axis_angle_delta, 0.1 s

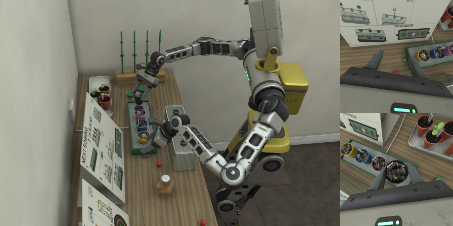R 592 -172 127, 43 44 -79, 71 -71 0, 56. L 529 198 156, 63 -13 -77, -20 -98 0, 68. Base. Camera 478 1229 1231, -3 -76 -65, -100 -1 5

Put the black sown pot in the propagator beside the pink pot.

right position: 0.0 0.0 -0.5; rotation: -0.32 -0.66 -0.68 0.1; gripper: 4.6
left position: 0.0 0.0 0.0
